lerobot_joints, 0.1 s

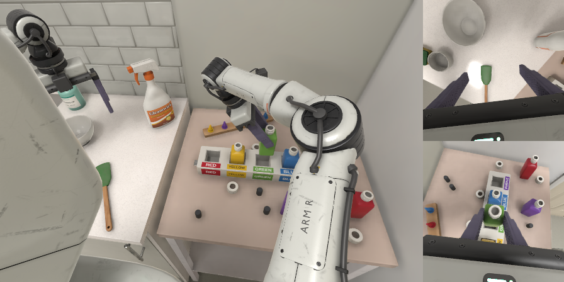R joints 111 17 -120 68 -87 101 -48, 565 -279 1022, 0 -56 -83, -100 0 0, 45. L joints 110 38 -92 73 -78 104 -104, 537 262 1098, 0 0 -100, 64 -77 0, 128. Torso joints 369. Base. Camera 98 -192 1538, 64 12 -76, 12 -99 -6
{"right_j1.pos": 111.2, "right_j2.pos": 17.4, "right_j3.pos": -120.4, "right_j4.pos": 68.1, "right_j5.pos": -87.1, "right_j6.pos": 100.6, "right_j7.pos": -47.6, "right_grip.pos": 35, "left_j1.pos": 109.9, "left_j2.pos": 38.0, "left_j3.pos": -92.3, "left_j4.pos": 73.0, "left_j5.pos": -77.9, "left_j6.pos": 104.1, "left_j7.pos": -103.7, "left_grip.pos": 100, "t1.pos": 369.0, "forward.pos": 0.0, "left.pos": 0.0, "turn_left.pos": 0.0}

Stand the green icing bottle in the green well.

{"right_j1.pos": 108.1, "right_j2.pos": 17.0, "right_j3.pos": -120.8, "right_j4.pos": 67.9, "right_j5.pos": -87.7, "right_j6.pos": 98.7, "right_j7.pos": -44.9, "right_grip.pos": 33, "left_j1.pos": 109.9, "left_j2.pos": 38.2, "left_j3.pos": -92.2, "left_j4.pos": 73.3, "left_j5.pos": -77.9, "left_j6.pos": 104.1, "left_j7.pos": -103.7, "left_grip.pos": 100, "t1.pos": 369.1, "forward.pos": -0.1, "left.pos": -0.1, "turn_left.pos": 0.0}
